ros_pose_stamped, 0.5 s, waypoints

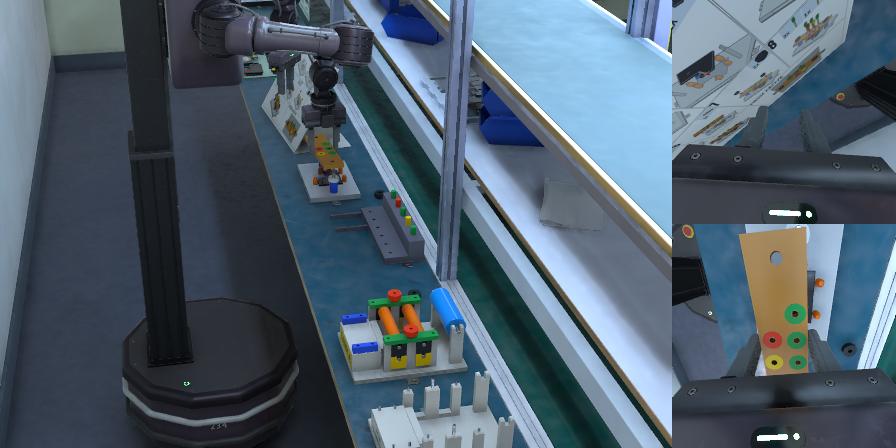R 345 -33 123, 0 0 -100, 100 7 0, 54. L 300 346 157, 0 0 -100, -64 -76 0, 37. Base. Camera -104 -2467 1238, 17 86 -48, 98 -19 0
right_pose: {position: {x: 0.3452, y: -0.0326, z: 0.1231}, orientation: {x: 0.680, y: 0.733, z: -0.002, w: 0.000}}
right_gripper: {position: 0.0544}
left_pose: {position: {x: 0.3003, y: 0.3457, z: 0.1574}, orientation: {x: 0.939, y: -0.343, z: -0.002, w: 0.001}}
left_gripper: {position: 0.0375}
base: {forward: 0.0000, left: 0.0000, turn_left: 0.000}

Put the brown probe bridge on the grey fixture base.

right_pose: {position: {x: 0.3444, y: -0.0056, z: 0.1127}, orientation: {x: 0.705, y: 0.709, z: 0.001, w: -0.002}}
right_gripper: {position: 0.0444}
left_pose: {position: {x: 0.3003, y: 0.3451, z: 0.1577}, orientation: {x: 0.939, y: -0.343, z: -0.002, w: 0.001}}
base: {forward: 0.0000, left: -0.0002, turn_left: 0.000}
